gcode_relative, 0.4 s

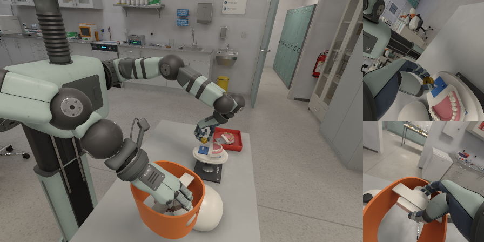R 544 -164 1101, 8 42 -90, 98 -20 0, 54, tips 13 6 105, 20 74 105, 4 71 105, -8 37 47. L 501 228 1007, 1 -1 -100, 99 17 1, 17, tips 13 -24 105, 20 -52 105, 6 -55 105, -8 -36 47. Base. Camera 665 -438 1448, -33 82 -47, 92 40 4

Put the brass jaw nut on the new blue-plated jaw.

T1 G91 G1 X0.0 Y0.0 Z0.0 A0.0 B0.0 C0.0 S39.0
T2 G91 G1 X1.8 Y-7.1 Z-8.5 A-0.2 B0.0 C1.2 S2.0
